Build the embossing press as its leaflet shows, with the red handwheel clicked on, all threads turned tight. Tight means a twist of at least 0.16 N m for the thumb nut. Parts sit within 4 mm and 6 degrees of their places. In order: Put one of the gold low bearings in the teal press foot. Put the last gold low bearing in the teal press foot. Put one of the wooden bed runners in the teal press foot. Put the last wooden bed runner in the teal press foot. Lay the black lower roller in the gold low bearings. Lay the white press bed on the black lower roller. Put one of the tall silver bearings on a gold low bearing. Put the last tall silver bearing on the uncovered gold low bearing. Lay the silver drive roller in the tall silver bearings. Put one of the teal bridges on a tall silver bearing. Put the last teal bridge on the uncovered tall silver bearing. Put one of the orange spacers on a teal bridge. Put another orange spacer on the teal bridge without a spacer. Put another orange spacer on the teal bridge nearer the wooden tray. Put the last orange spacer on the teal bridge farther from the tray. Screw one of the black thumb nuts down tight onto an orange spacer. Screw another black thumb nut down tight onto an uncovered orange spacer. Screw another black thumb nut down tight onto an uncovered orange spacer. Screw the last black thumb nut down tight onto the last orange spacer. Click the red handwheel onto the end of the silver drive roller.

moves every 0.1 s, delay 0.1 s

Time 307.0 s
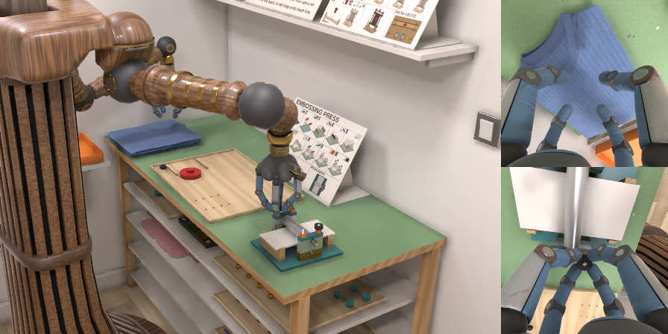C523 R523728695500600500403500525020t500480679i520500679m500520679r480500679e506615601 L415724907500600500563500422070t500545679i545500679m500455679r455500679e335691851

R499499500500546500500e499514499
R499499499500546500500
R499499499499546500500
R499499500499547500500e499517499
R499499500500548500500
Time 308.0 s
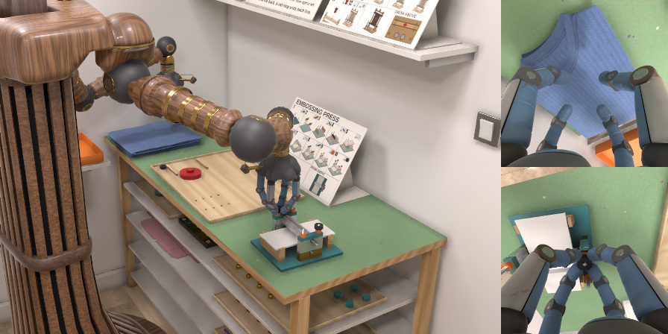C523 R523728695500600500550500586020t500480679i520500679m500520679r481500679e501633596 L415724907500600500563500422070t500545679i545500679m500455679r455500679e335691851

R499499500500548500500
R499499500500548500500e496519500
R499499500500548500500
R499499500500548500500
R499499500500548500500e495521503
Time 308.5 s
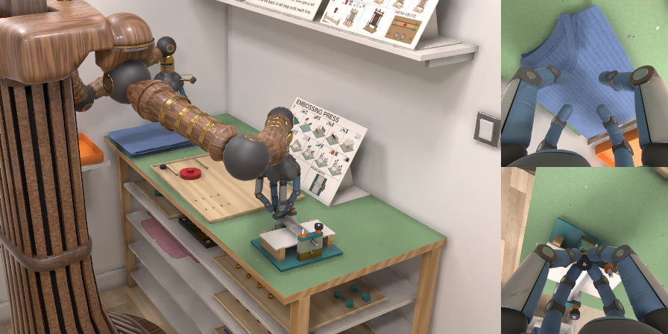C523 R523728695500600500599500511020t500480679i520500679m500520679r481500679e498644595 L415724907500600500563500422070t500545679i545500679m500455679r455500679e335691851

R499499500500548500500
R499499500500548499500
R499499500500548499500t500509495i487499493e494522504
R499499500500548500500
R499499500500548500500
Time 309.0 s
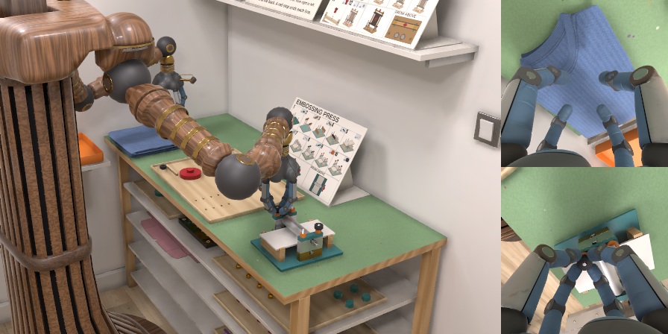C523 R523728695500600500567500426020t500480679i520499679m500520679r480500679e493657595 L415724907500600500563500422070t500545679i545500679m500455679r455500679e335691851

R499499500500533500500e496516506
R499499500499513500500
hold
hold
R499499500501498500500t500508496i489500494m500488493r512499494
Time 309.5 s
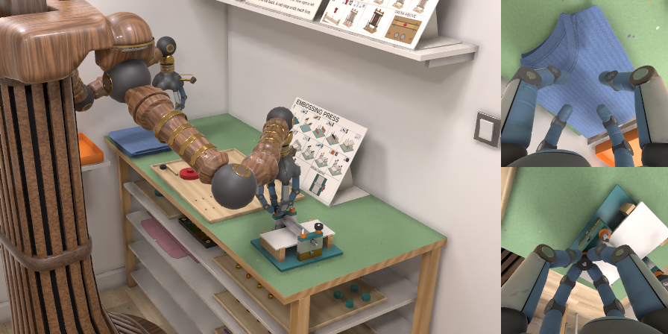C523 R523728695500600500533500406020t500480679i520499679m500520679r481500679e491664596 L415724907500600500563500422070t500545679i545500679m500455679r455500679e335691851

R499499500501495500500t500504498i495500497m500494497r505500497
R499499500500489499500t500499500i500499500m501500500r499500500
R499499500500482499500i501499500m500501500
R499499500500469500500t500498500i502499500m501502500r499500500e509483499
R499499499500457500500t500498500i502500500m501502500r498500500
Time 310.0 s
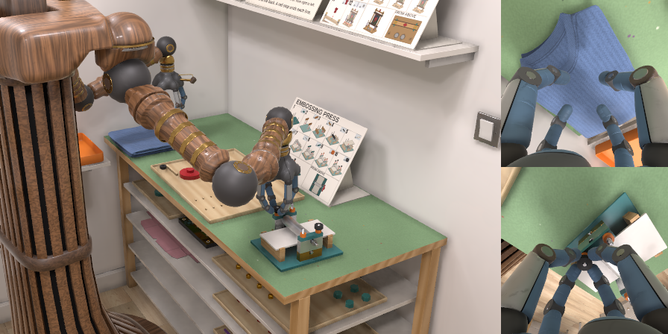C523 R523728695500600500554500416023t500479679i522500679m499522680r479500679e491662596 L415724907500600500563500422070t500545679i545500679m500455679r455500679e335691851

R499499499500453500500t500496500i504500500m501503500r496501500e510476499
R499499500500452500500
R500499500500452500500i502500500m500503500r497501500e510477501
R499499499500452501500
R499499499500452501500r499500500e509478502
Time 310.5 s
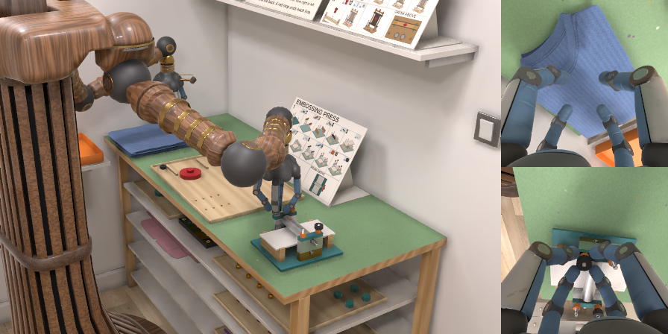C523 R523728695500600500600500492031t500475679i525500679m500525680r475501679e497649595 L415724907500600500563500422070t500545679i545500679m500455679r455500679e335691851

R499499499501452500500m500500499
R499499500501452500500
R499499500500452500500e509480505
R500499499500452500500
R500499499500452500500e508479505
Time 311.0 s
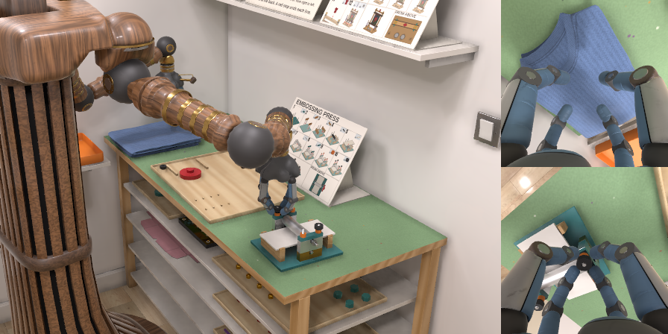C523 R523728695500600500565500576031t500475679i525500679m500526679r474501679e500637595 L415724907500600500563500422070t500545679i545500679m500455679r455500679e335691851

R499499500500453500500
R499499500500452500500
R499499499500452500500
R499499499500453500500e506482505
R499499500500454500500
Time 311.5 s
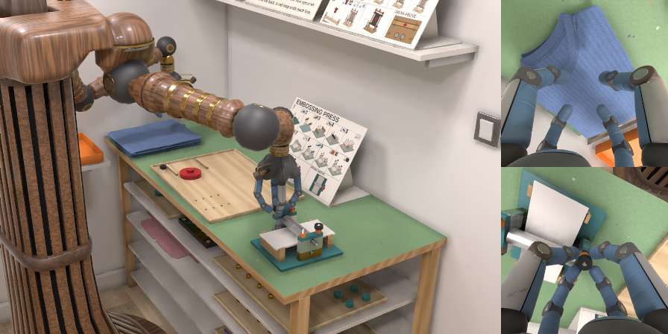C523 R523728695500600500477500597031t500475679i525500679m500526679r474501679e503627597 L415724907500600500563500422070t500545679i545500679m500455679r455500679e335691851

R499499500500454500500
R499499499500454500500e505486506
R499499499500454500500
R499499500500454500500
R499499499500454500500e505485507
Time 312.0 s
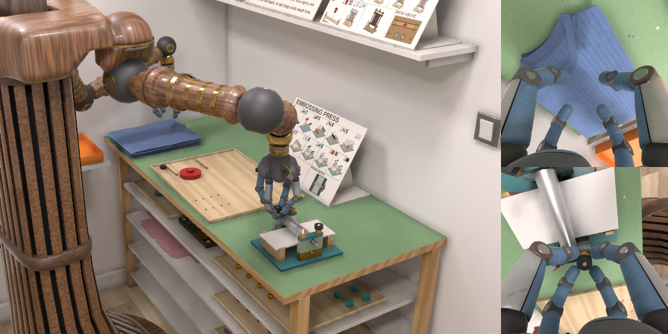C523 R523728695500600500409500542031t500475679i525500679m500526679r474501679e506618600 L415724907500600500563500422070t500545679i545500679m500455679r455500679e335691851

R499499500501454500500
R499499500501454500500
R499499499500455500500e505487509
R499499499500455500500
R499499499500454500500
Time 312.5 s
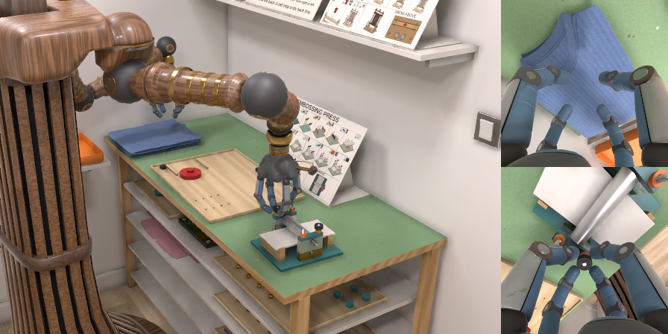C523 R523728695500600500410500456031t500475679i525500679m500526679r474501679e508610603 L415724907500600500563500422070t500545679i545500679m500455679r455500679e335691851

R499499499500454500500
R499499500500455500500e504490507
R500499500500470500500
hold
R499500499501499500500
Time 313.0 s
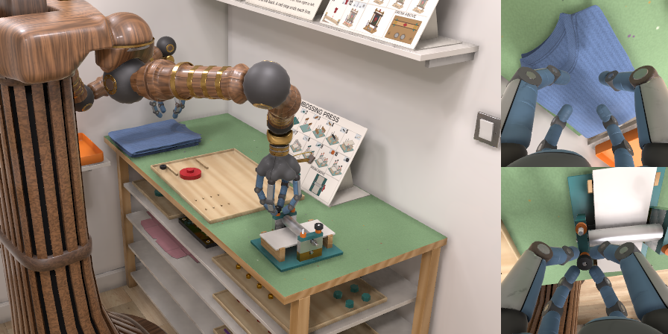C523 R523728695500600500462500408031t500475679i525500679m500526679r474501679e509605606 L415724907500600500563500422070t500545679i545500679m500455679r455500679e335691851

hold
Rt500501500i498500500m500499500r502499500
R499499500500502500500t500505500i495500500m500496500r506499500
R499499500500504500500
R499499500500509500500t500505500i495500500m500495500r506500500
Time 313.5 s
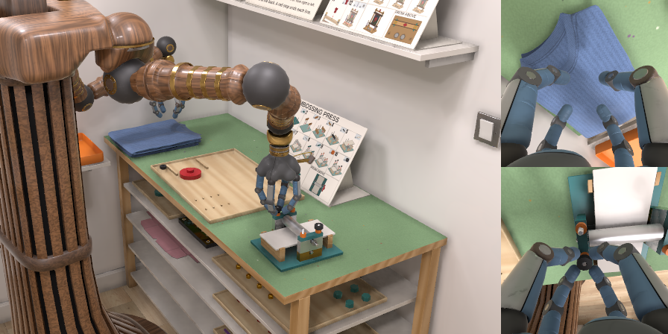C523 R523728695500600500460500408027t500478679i523500679m500524679r477500679e509605606 L415724907500600500563500422070t500545679i545500679m500455679r455500679e335691851

R499499499500515500500i494500500m500495500r506500499
R499500499500527500500t500501499i497501498m500498499r503500498e501505501
R499500499500539500500t500505497i492501495m500494496r508500495
R499500499500545500500t500509495i488501492m500490493r513500492
R499500499500546500500t500510495i486501492m500488493r514500492
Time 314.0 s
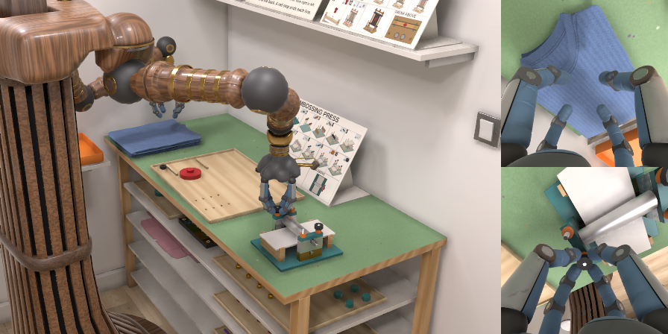C523 R523728695500600501420500440022t500479679i521499679m500521678r480500679e508607604 L415724907500600500563500422070t500545679i545500679m500455679r455500679e335691851

R499499499499546500500e501512500
R499499500499546500500i487500494m500489495
R499499500500546500500r514500493
R499498499500546500500e498512496
R498499499500546500500
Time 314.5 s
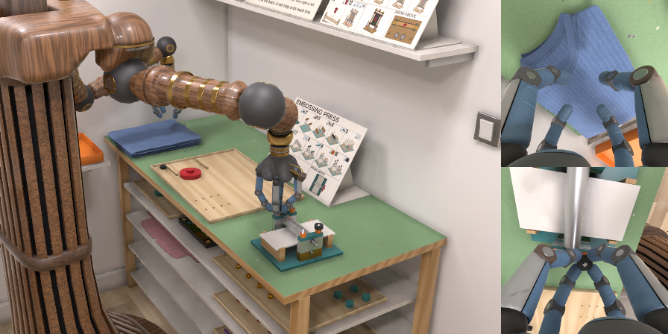C523 R523728695500600500403500525021t500480678i520500679m500521678r480500679e506615601 L415724907500600500563500422070t500545679i545500679m500455679r455500679e335691851

R498499500500546500500
R499499500500546500500e499514499
R499499500500546500500
R499499500500547500500
R499499500500548500500
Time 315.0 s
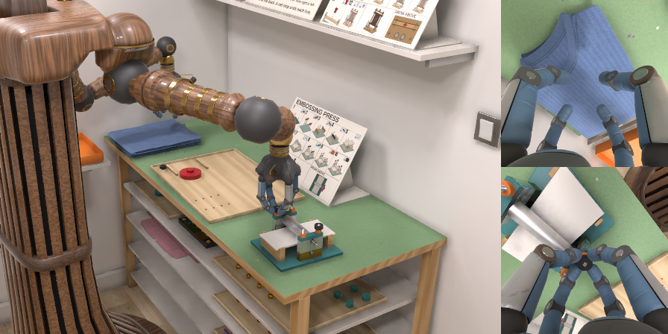C523 R523728695500600500451500587021t500480678i520500679m499521678r480500679e504623598 L415724907500600500563500422070t500545679i545500679m500455679r455500679e335691851

R499499500500548500500e498515499
R499499500500548500500
R499499500500548500500
R499499500500548500500e497518500
R499499500500548500500
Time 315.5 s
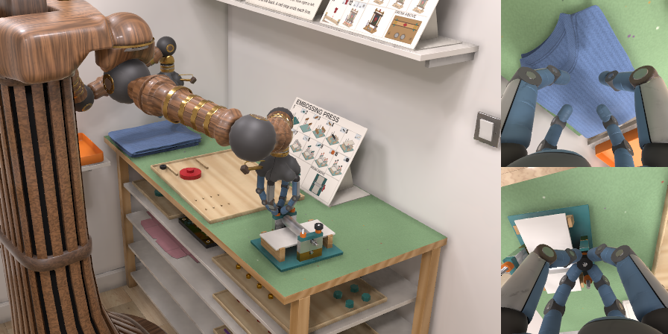C523 R523728695500600500550500587021t500480678i520500679m500521678r480500679e501633596 L415724907500600500563500422070t500545679i545500679m500455679r455500679e335691851

R499499500500548500500
R499499500500548500500e496520501
R499499500500548500500
R499499500500548500500
R499499500500548500500e495520502
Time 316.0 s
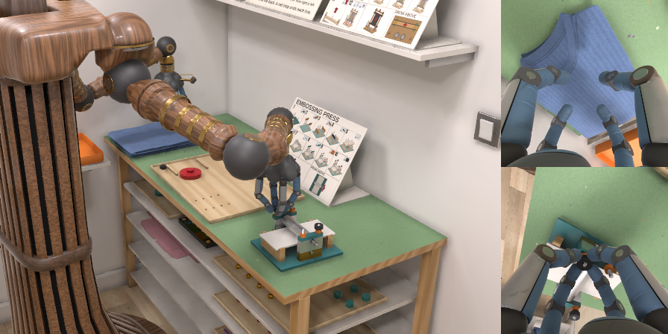C523 R523728695500600500599500511021t500480678i520500679m500521678r480500679e498644595 L415724907500600500563500422070t500545679i545500679m500455679r455500679e335691851

R499499500500548500500
R499499500500548500500
R499499500499548500500e494524503
R499499500499548500500i487499493m502489494
R499499500500548499500e494521505
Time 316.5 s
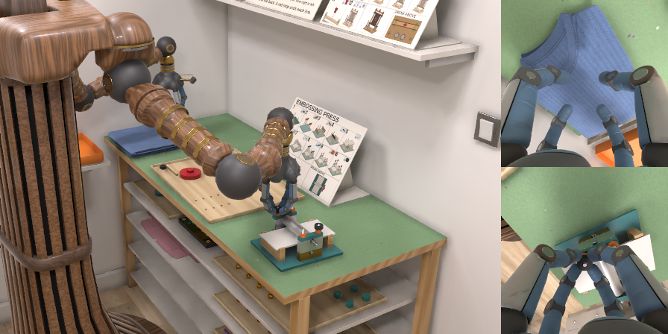C523 R523728695499600500574501433021t500481678i520500679m500521678r480500679e493657595 L415724907500600500563500422070t500545679i545500679m500455679r455500679e335691851

R499499499500533499500
R499499499500513500500
hold
hold
hold
hold
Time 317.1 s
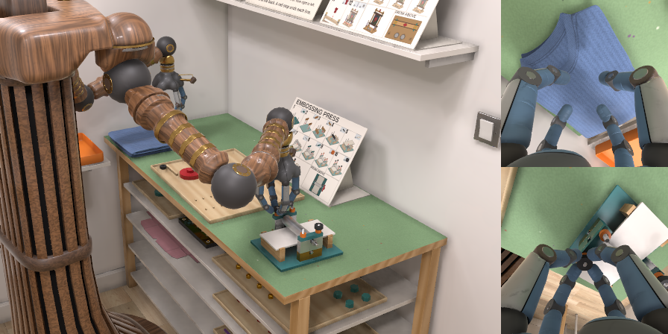C523 R523728695500600500533500406020t500480678i520499679m500521678r480500679e491663596 L415724907500600500563500422070t500545679i545500679m500455679r455500679e335691851

hold
R499498499
hold
Rm500489494r513499493
hold
Rt500508496i488500493m500490495r512499494
R499498499500499500500t500503498i494500497m500496498r505500497
R499498499500497500500t500499500i501500500m501500500r500501500
R499499499500492500500m500501500r499500500
R499499499500485500500t500499500i502500500m500502500r498500500
R499499499500473499500t500498500i502500500m500503500r498500500
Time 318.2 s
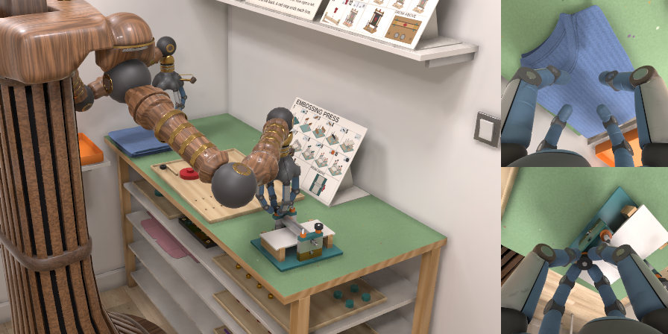C523 R523728695500600500540501408023t500479679i522500679m500521678r479499679e491662595 L415724907500600500563500422070t500545679i545500679m500455679r455500679e335691851

R499499500500460499500t500497500i503500500m500504500r496500500e511478501
R499499500500453500500t500497499m500501500
R499499500500452501500
R499499500500452500500t500499500m500500501e510477501
R500499499500451500500m500501501r499501500
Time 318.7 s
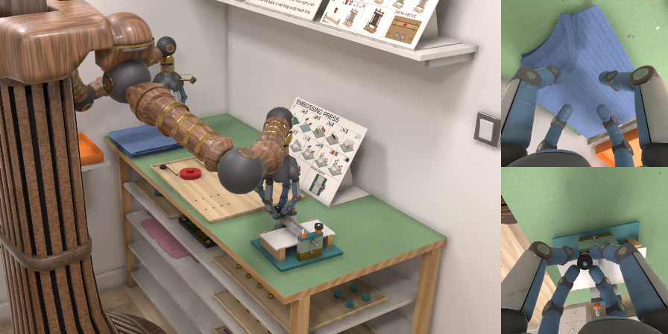C523 R523728695500600500592500460030t500475678i525500679m500524678r475499679e495652595 L415724907500600500563500422070t500545679i545500679m500455679r455500679e335691851

R499499499500451500500e509478502
R499499499500452500500m500501500
R499499500501452500500e508478503
R499499500500452501500
R499499499500452500500
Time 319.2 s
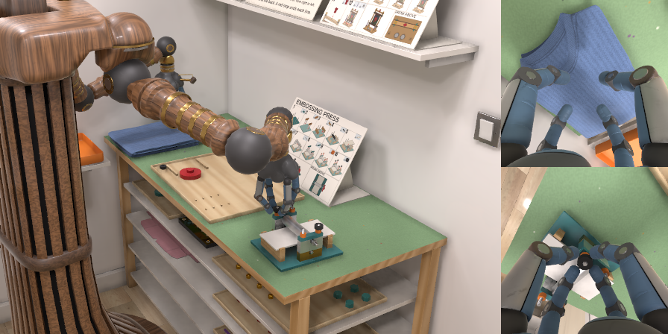C523 R523728695500600500586500551031t500474679i525500679m500525679r474500679e499639595 L415724907500600500563500422070t500545679i545500679m500455679r455500679e335691851

R499499499500452500500
R499499500500453500500e507483505
R500499500500454500500
R499499499500454500500e507482507
R499499499500454500500
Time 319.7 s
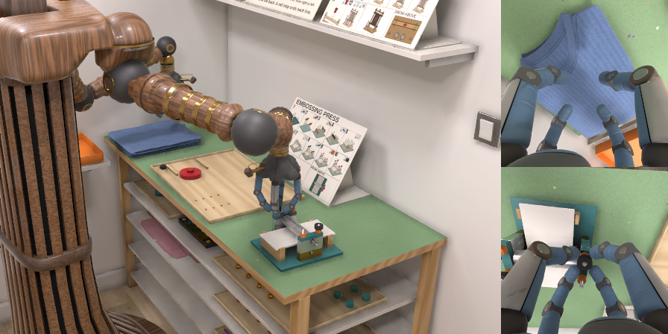C523 R523728695500600500519500598031t500474679i525500679m500526679r474500679e503629597 L415723907500600500563500422070t500545679i545500679m500455679r455500679e335691851

R499499500500454500500
R499499500500453500500
R499499500500453500500e506484507
R499499499500454500500
R499499499500454500500
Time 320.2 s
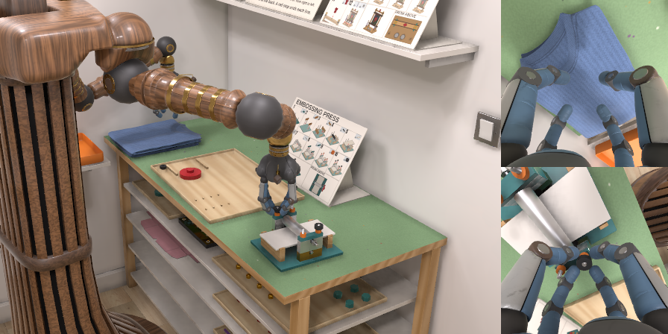C523 R523728695500600500428500569031t500474679i525500679m500526679r474500679e505620599 L415724907500600500563500422070t500545679i545500679m500455679r455500679e335691851

R499499499500454500500e505485507
R499499500500454500500
R499499500500454500500
R499499499500456500500
R500499499500472500500
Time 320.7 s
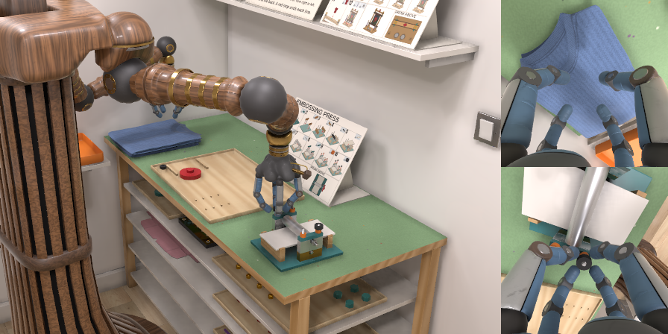C523 R523728695500600500400500495031t500474679i525500679m500526679r474500679e507612603 L415724907500600500563500422070t500545679i545500679m500455679r455500679e335691851

R499499500500490500500
hold
hold
R499500499500503500500t500502500i497500500m500498500r503500500
R499500499500505500500t500505500i494500500m500495500r505500500
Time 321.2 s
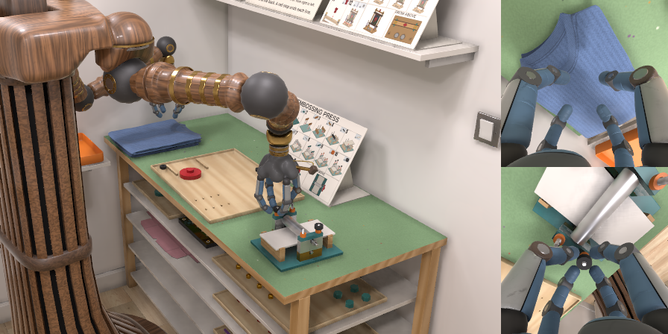C523 R523728695500600500408500461031t500474679i525500679m500526679r474500679e508610603 L415724907500600500563500422070t500545679i545500679m500455679r455500679e335691851

R499499499500510500500m500495500r505500500
R499499500500518500500t500505500i493500499m500495500r506500500e501502500
R499499500501530500500t500500499i496500500m500494500r501500500
R499500499500541500500t500502499i496500498m500498499r503499498
R499500499500546500500t500506497i490500494m500492495r509499495
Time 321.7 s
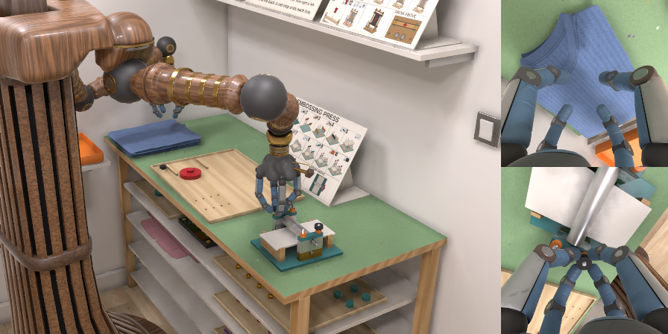C523 R523728695500600500400500491023t500478680i521500680m500521680r478501680e507612602 L415724907500600500563500422070t500545679i545500679m500455679r455500679e335691851

R500500500500547500500t500511495i485501491m500487492r516499492e499514498
R500500500500546500500t500512494i482501490m500484491r519499490
R499499500500546500500
R499499499500547500500i483499491m500484491r517499491e498514498
R499499499500547500500
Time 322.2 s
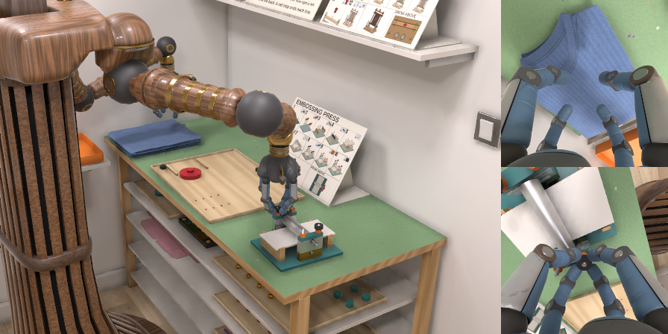C523 R523728695500600500431500573020t500480679i519500679m500520679r480500679e505621599 L415724907500600500563500422070t500545679i545500679m500455679r455500679e335691851

R499499500500546500500
R500499499499546500500
R500499499499546500500e498515498
R499499499500546500500
R499499499500547500500e496516497
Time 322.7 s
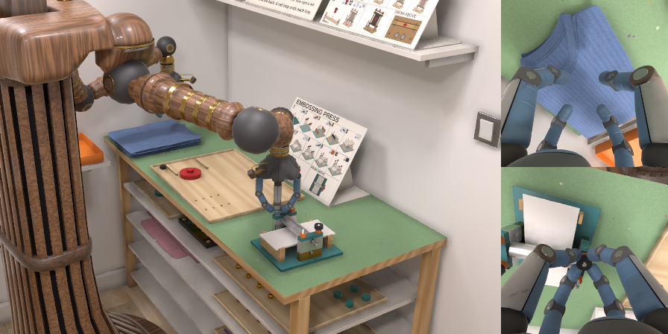C523 R523728695500600500515500599020t500480679i519500679m500520679r480501679e503629597 L415723907500600500563500422070t500545679i545500679m500455679r455500679e335691851

R499499499500547500500
R499499499500547500500
R499499499500548500500e496518500
R499499499499549500500i482504490m495484491r516495491
R499499499499549500500i482507490m492484491r516491491
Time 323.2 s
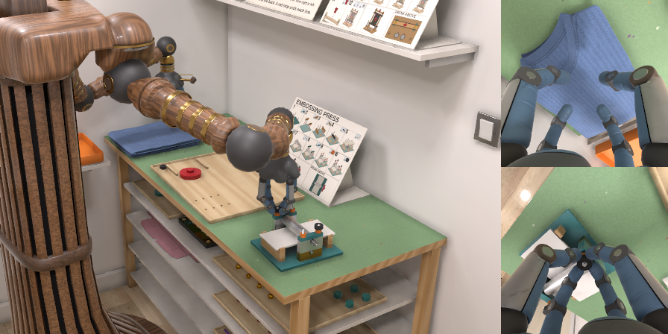C523 R523728695500600501588500548020t500480679i520495679m505520678r480505679e499639595 L415723907500600500563500422070t500545679i545500679m500455679r455500679e335691851

R499499499500549499500i482510490m489484491r516488491
R499498499500549499500i483512491r515487492e494521501
R499499499500549500500i484514491m487485492r515486492
R500499499500550500500e494522503
R499499499499550500500i485516492m484485492r515484492
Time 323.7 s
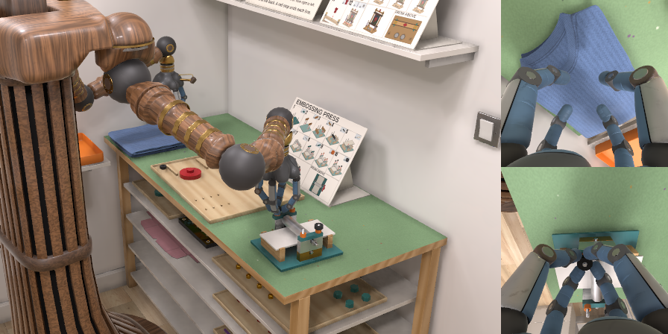C523 R523728695500600501590500457018t500480678i517493678m507518678r481507678e495652594 L415723907500600500563500422070t500545679i545500679m500455679r455500679e335691851

R498499498499549500500
R498498498500544500500e493521504
R496499498500525500500t501512494i488513493m483490494
Rt501512494i487513492r516482491
R496499499
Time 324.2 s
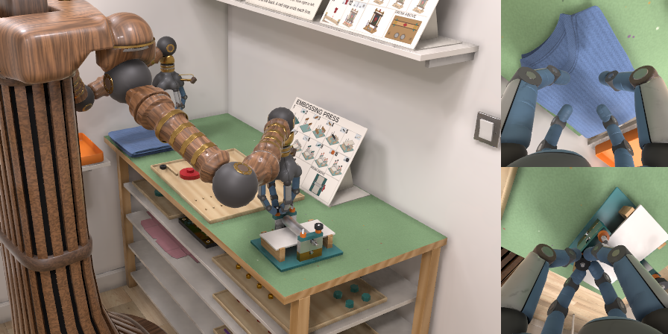C523 R524728695500600501535501406017t500479679i517494678m506516677r481510678e491663596 L415723907500600500563500422070t500545679i545500679m500455679r455500679e335691851

Rt501512493
R496499499500501500500t501508496i491505495m494492496r511491495
R496498499t500502499i498502499m498498499r503497499
R496497499t500499500i501500500m500501500r499500500
R497496499t500499500i501501500m498502500r498499500
